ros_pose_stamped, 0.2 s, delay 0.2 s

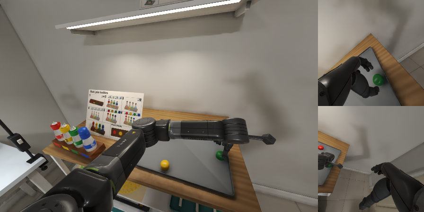R 448 -159 408, 0 0 -100, 100 0 0, 96, tips 15 -12 123, 21 106 124, 4 106 125, -13 107 122, -28 104 102. L 573 88 61, 0 0 -100, -94 -35 0, 56, tips 15 -12 124, 24 -82 125, 6 -82 125, -10 -40 66, -21 -39 59. Base. Camera 123 58 513, 65 58 -49, 63 -77 -7
right_pose: {position: {x: 0.4482, y: -0.1592, z: 0.4076}, orientation: {x: 0.708, y: 0.706, z: 0.001, w: 0.000}}
right_gripper: {position: 0.0960}
right_thumb: {thumb_x: 0.0150, thumb_y: -0.0121, thumb_z: 0.1231}
right_index: {index_x: 0.0211, index_y: 0.1057, index_z: 0.1242}
right_middle: {middle_x: 0.0040, middle_y: 0.1063, middle_z: 0.1253}
right_ring: {ring_x: -0.0125, ring_y: 0.1067, ring_z: 0.1216}
right_little: {little_x: -0.0281, little_y: 0.1044, little_z: 0.1022}
left_pose: {position: {x: 0.5733, y: 0.0879, z: 0.0612}, orientation: {x: -0.821, y: 0.572, z: -0.001, w: 0.002}}
left_gripper: {position: 0.0556}
left_thumb: {thumb_x: 0.0148, thumb_y: -0.0117, thumb_z: 0.1244}
left_index: {index_x: 0.0237, index_y: -0.0822, index_z: 0.1252}
left_middle: {middle_x: 0.0062, middle_y: -0.0825, middle_z: 0.1250}
left_ring: {ring_x: -0.0098, ring_y: -0.0403, ring_z: 0.0662}
left_little: {little_x: -0.0213, little_y: -0.0391, little_z: 0.0593}
base: {forward: 0.0000, left: 0.0000, turn_left: 0.000}

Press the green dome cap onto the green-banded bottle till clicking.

right_pose: {position: {x: 0.4484, y: -0.1590, z: 0.4074}, orientation: {x: 0.708, y: 0.706, z: 0.000, w: 0.000}}
right_thumb: {thumb_x: 0.0149, thumb_y: -0.0120, thumb_z: 0.1231}
left_pose: {position: {x: 0.5737, y: 0.0886, z: 0.0248}, orientation: {x: -0.820, y: 0.572, z: -0.002, w: 0.002}}
left_gripper: {position: 0.0560}
left_thumb: {thumb_x: 0.0152, thumb_y: -0.0121, thumb_z: 0.1244}
left_index: {index_x: 0.0237, index_y: -0.0827, index_z: 0.1252}
left_middle: {middle_x: 0.0062, middle_y: -0.0826, middle_z: 0.1250}
left_ring: {ring_x: -0.0099, ring_y: -0.0403, ring_z: 0.0659}
left_little: {little_x: -0.0208, little_y: -0.0388, little_z: 0.0590}
base: {forward: 0.0001, left: 0.0000, turn_left: 0.000}
